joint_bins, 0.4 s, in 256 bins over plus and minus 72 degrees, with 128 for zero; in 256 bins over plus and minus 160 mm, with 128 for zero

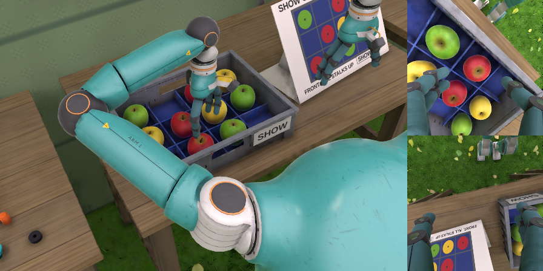R joints 129 82 -57 123 127 -107 -11, 352 -198 229, 0 0 -100, 0 100 0, 126, tips 0 -75 146, 12 74 147, -12 74 147. L joints 122 67 -68 114 -67 102 -145, 417 151 137, -8 7 -99, -73 67 10, 84, tips 0 52 145, 12 -50 147, -12 -50 147. Torso joints 380. Base. Camera -290 366 852, 66 -20 -72, -34 -94 -6

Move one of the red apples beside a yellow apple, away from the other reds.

128 128 128 128 128 128 128 255 128 128 128 128 128 128 128 128 128 125 133 128 132 127 127 126 171 128 128 128 128 128 128 128 128 128 128 128 128 128
